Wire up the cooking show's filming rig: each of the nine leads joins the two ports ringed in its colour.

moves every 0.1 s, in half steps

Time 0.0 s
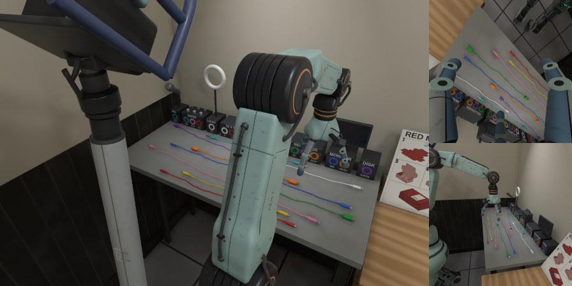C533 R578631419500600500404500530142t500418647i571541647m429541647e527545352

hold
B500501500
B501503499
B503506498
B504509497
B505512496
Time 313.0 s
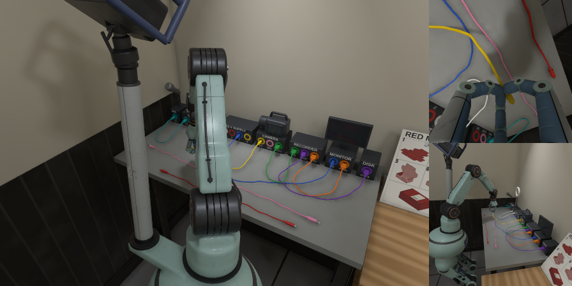C533 R479677502494600507402493519000t500500631i510508631m492505630e497561431

R540500516502536497500
R541502515502536497500
R541502515504536498500
R542500518504536498500
R542500518504536498500
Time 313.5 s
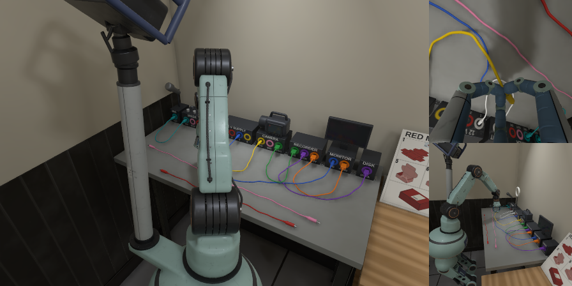C533 R491677507499599511414494551000t500500631i510508631m492505630e501562432

R541500515503536500500
R541500515504536498500
R540500516506536499500
R540502516506536499500
R541502515506536499500
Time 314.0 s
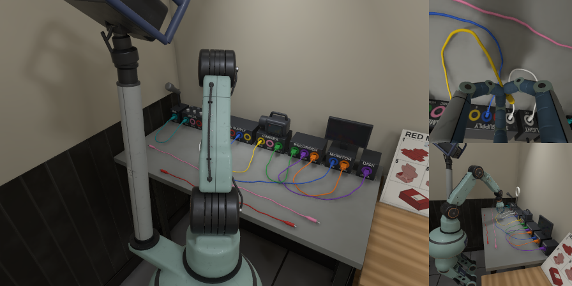C533 R502677511504599515437491577000t500500631i510508631m492505630e504563433

R541500515506536499500i479485479
R540500516507534500500
R540500516507534500500
R540500516506536502500
R540500516506536502500
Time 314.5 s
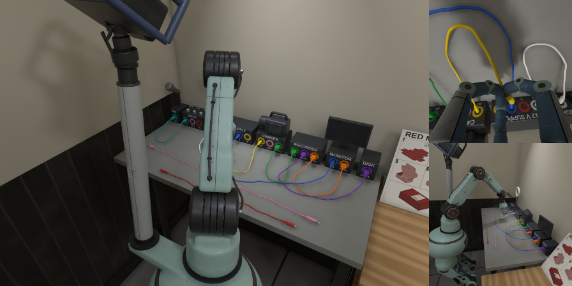C533 R513677516509598518466486593000t500500631i510508631m492505630e507564435

R543502516507536500500
R542506518507534500500
R538520520507528500500
R534534522507522500500
R525546520504514501500
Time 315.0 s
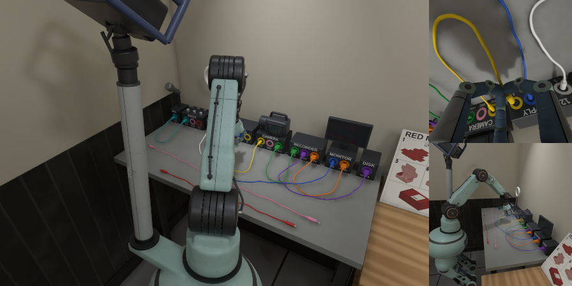C533 R524683521513597521492480598000t500500631i510508631m492505630e511569439

R514548518
R508538513m521488480
R506528509
R504516505
R503508502
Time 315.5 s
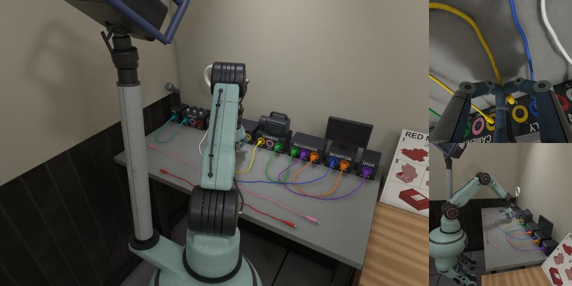C533 R526691524513597522493479598000t500500631i510508631m492505630e512575444

hold
hold
hold
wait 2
R504500508
R510498517499502502500
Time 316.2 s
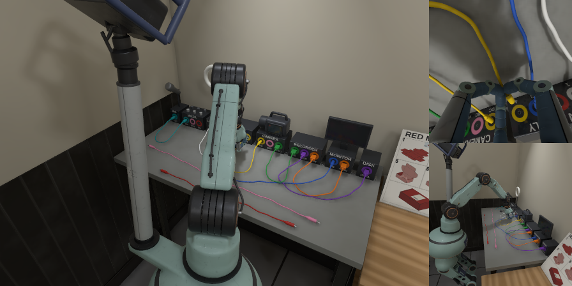C533 R526691526513597522493479598000t500500631i510508631m492505630e513576445

R516498526
R519498531497502500500
R519498531
R517498527
R514496522
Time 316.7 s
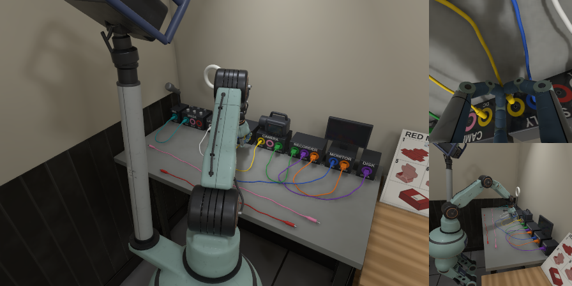C533 R531690533513597520494481598000t500500631i510508631m492505630e514582449

R509498514
R506500509
R504502505
R504502505
R504500505
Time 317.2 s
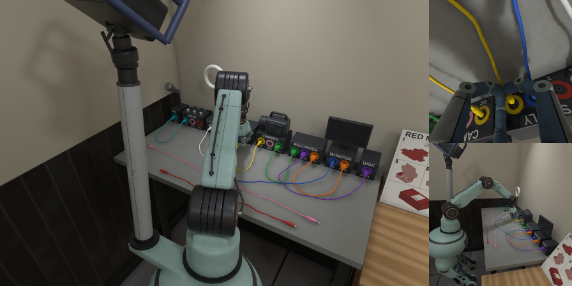C533 R532690535513597520494481598000t500500631i510508631m492505630e515584450

R504500505
R504500505
hold
R502500504t500517484i478485477m522487478
Rt500519482i475484473m524486474
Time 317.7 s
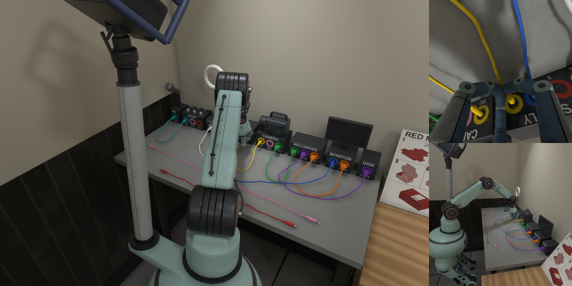C533 R533690536513597520494481598000t500499631i510508631m492505630e515585450

Rt500521479i473482469m526485470
Rt500522478i473482467m527484468
hold
Ri473482468
hold
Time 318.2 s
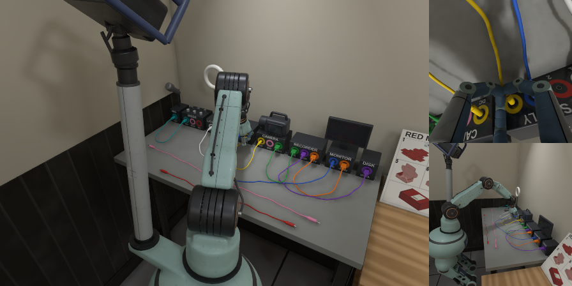C533 R533690536513597520494481598000t500500630i508507631m492505630e515585450

hold
hold
hold
hold
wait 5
R503500502504502498500
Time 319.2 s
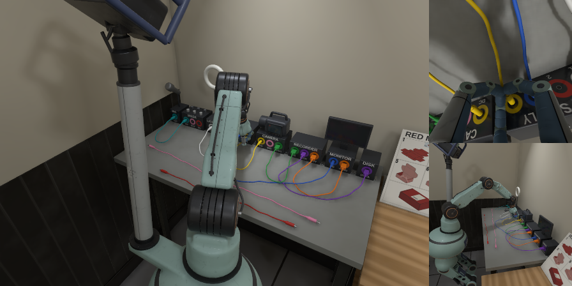C533 R533690536513597520494480598000t500500630i508507631m492505630e515585450

R504500505508502496500
R504498505509500494500
R506500509506500495500
R507500510505500496500t500521480i474483471m526485471
R509500511t500519482i476484474m524486474
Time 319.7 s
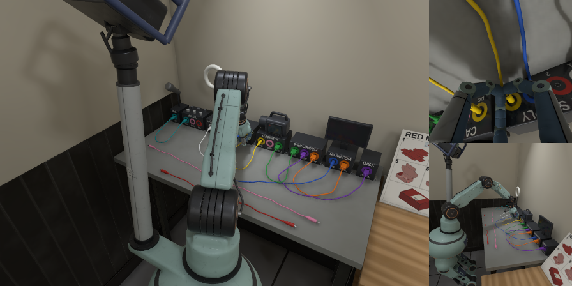C533 R534690538517595526493475597000t500500630i508507631m492505630e515583449

R509500511504502498500t500517485i478485478m522487478
R508500513505502496500t500515487i481487481m520489481
R508498513505500496500t500514489i483489484m518491485
R509500514t500512492i486491488m515493489
Rt500510494i489493491m512494492
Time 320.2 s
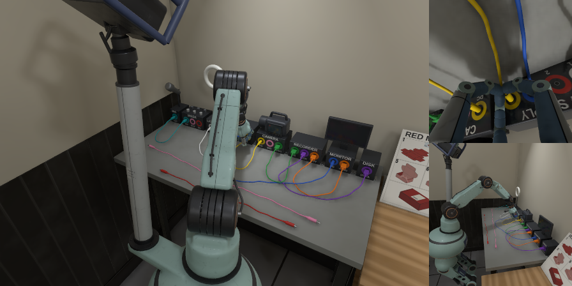C533 R534690538519594529493472596000t500498631i509506631m491503631e514583449

Rt500508496i492495494m509496495
Rt500506497i494496496m506498496
Rt500505498i496498497m505499498
Rt500505498i496498497m504500498
hold
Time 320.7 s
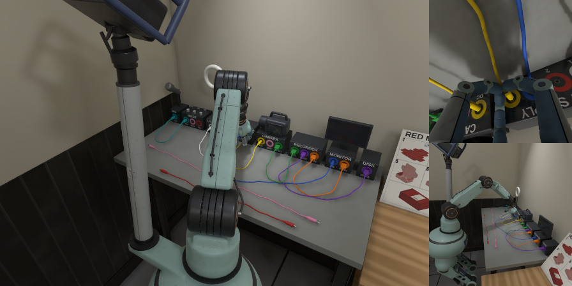C533 R535690539519594529493472596002t500496633i513505633m491504632e515583449

hold
hold
R506502509503500500500
R506502509507500497500
R506500509507500497500
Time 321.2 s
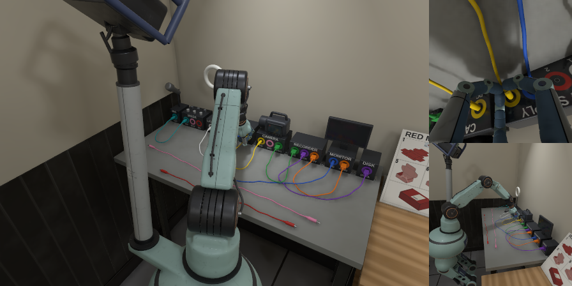C533 R535689539520593532492469595003t500496633i514504633m491504632e515582449

R505500511505500496500
hold
R503504510503500500500
hold
R504506508
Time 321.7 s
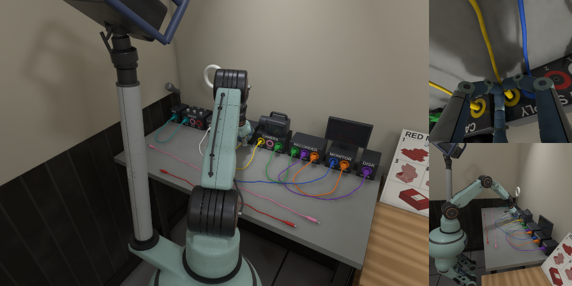C533 R535690539521592534492467594003t500497633i515503633m491504632e514582449

hold
hold
R503502510
Rt500506496i490500496m506498497
hold
Rt500507496i489499495m507498496
Rt500508495i488499494m508497495
hold
Rt500506496i491500496m505499497
Rt500505497i492501497m504500498
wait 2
R505500511502500497500t500506496i490500496m505499496
R505500511506500495500t500507496m506498496
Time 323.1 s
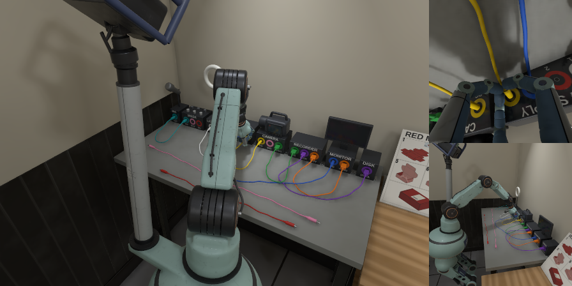C533 R535690539523591535491466594003t500497633i515503632m490503632e514582449

R503498510508500496500i489499495m507498496
R503498510508500496500t500508495i488499494m508498495
R505500511i487499494m508497495
R505504511t500509494m509497494
Ri486498493
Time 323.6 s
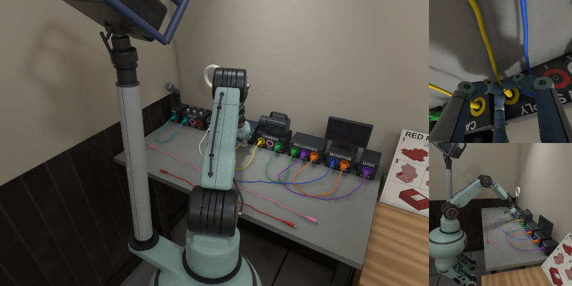C533 R535689539525589538491463592003t500497633i515502632m491503632e514580448

R505506511t500510493i485498492m510496493
R503506512
Rt500511492i484497491m511496492
R502502514i483497491m512495491
hold
R505502514t500512491i482496490m513495490
R506502512
R507502510t500513490i481496488m514494489
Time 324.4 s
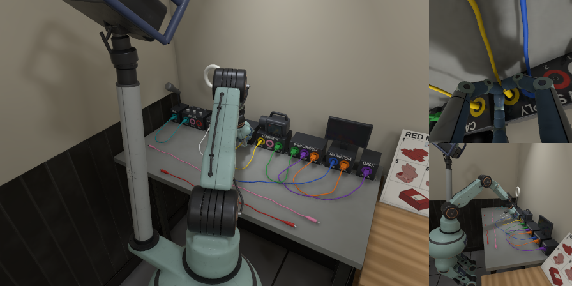C533 R535690540525589538491463592003t500497633i515502632m491503631e514581448

hold
Rt500514489i480495487m515493487
R503502512
Rt500515488i479494486m517493486
hold
Rt500516488i478494485m518492485
Rt500516487i477493484m518492484
hold
Rt500517486i476493483m519491483
Ri476492482m520491482
Rt500518485i475492481m520491481
hold
R503500510t500519484i474492480m521490480
R503500507
R499500504t500519483i473491478m522489478
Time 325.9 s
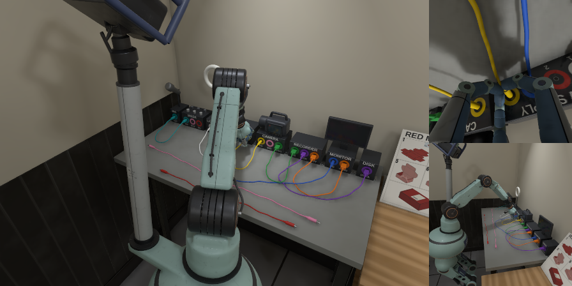C533 R535690539525589538491463592001t500498632i514502631m491503631e514580448

R497500500
R497500498t500519482i473490477m523488477
R497500498
Rt500519482i473489476m523487475
R498500499t500518483i474489478m522487477
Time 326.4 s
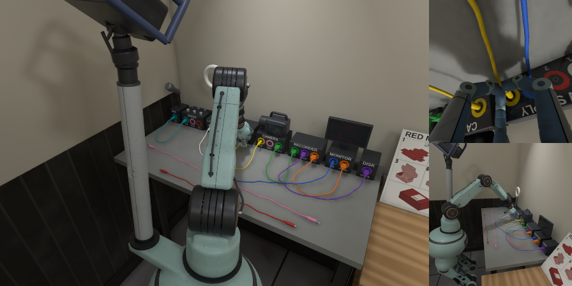C533 R535690539525589539491462592000t500500632i512503631m492505631e513580447

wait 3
Rt500515485i477490480m520488479
Rt500502493i486495490m510494490
Rt500487500i499503499m497501499
Rt500482502i504505501m492504501
Rt500482502i504506501
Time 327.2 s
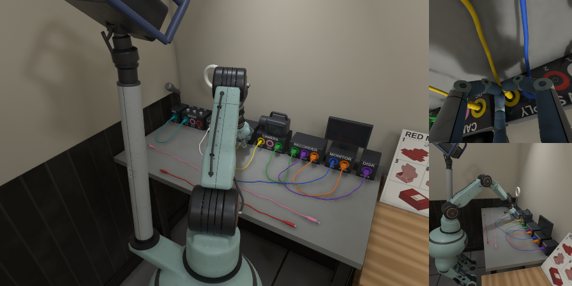C533 R534690539525589539491463592008t500490631i513505631m490505630e513580447

Rt500487501i504506501m494505502
Rt500497500i501503501m496504502
Rt500502500i500501500m499501501
R498496499
R496486495
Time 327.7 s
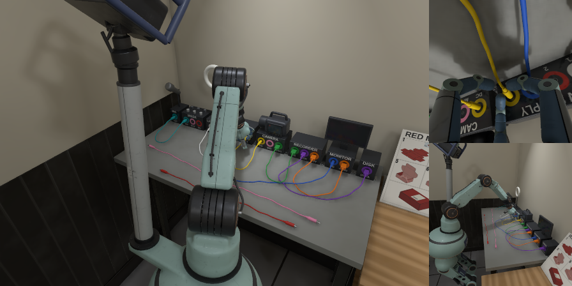C533 R534690538525589539491463592022t500481633i516510633m484510633e513579447

R492474487
R487462481
R484454474
R481452469
R481460472
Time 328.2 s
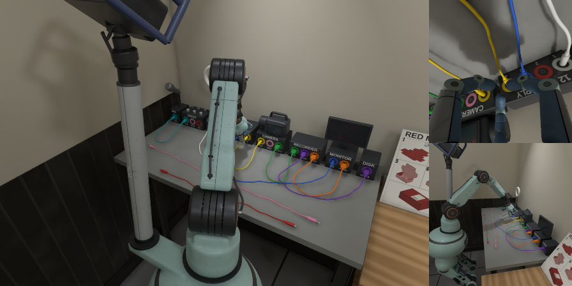C533 R531679532525589539491462592021t500481633i516510632m484509633e511570440

R485472479
R492484487
R495490494
R498496496
R500498500
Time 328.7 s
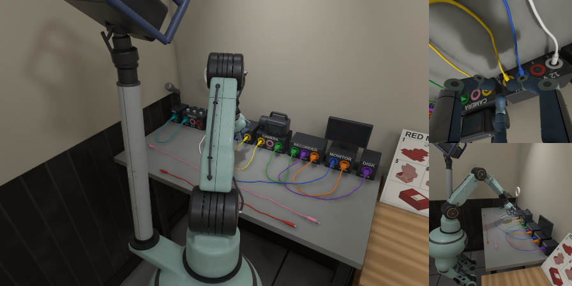C533 R528674529525589539491462592021t500481633i516510632m484509633e510566436

hold
hold
hold
B500501500
B500503500
B500507500
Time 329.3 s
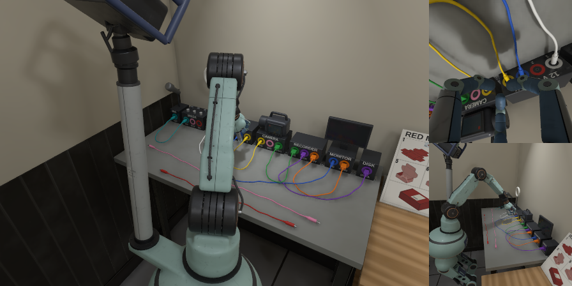C533 R528674529525589539491462592021t500481633i516510632m484509633e510566436

B500511500
B501515500
B501519500
B501522500
B500525499
